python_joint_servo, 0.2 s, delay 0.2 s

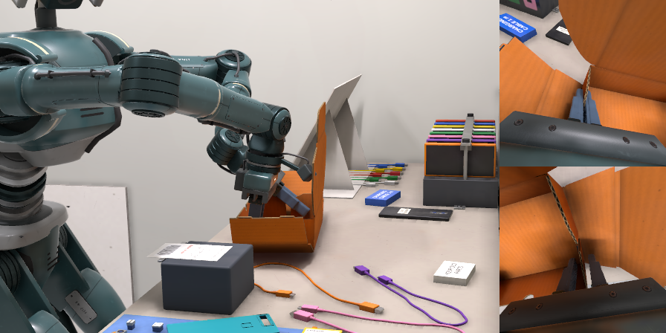R joints 95 27 -110 93 -77 77 -117, 439 -106 39, -17 -1 -98, -2 -100 2, 22. L joints 89 31 -120 115 -160 71 -70, 512 105 32, 77 -2 -63, -2 -100 1, 2. Torso joints 363. Base. Camera 659 -1480 432, -16 97 -19, 99 15 -3
right.servo_j([1.653, 0.469, -1.918, 1.614, -1.351, 1.349, -2.043])
right.gripper.move(0.022)
left.servo_j([1.549, 0.541, -2.086, 2.012, -2.786, 1.243, -1.221])
left.gripper.move(0.002)
torso.move(0.363)
base.move(0.000, 0.000, 0.000)

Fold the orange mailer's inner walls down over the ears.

right.servo_j([1.766, 0.519, -1.846, 1.661, -1.292, 1.442, -2.032])
right.gripper.move(0.045)
left.servo_j([1.519, 0.533, -2.105, 2.008, -2.854, 1.265, -1.186])
left.gripper.move(0.000)
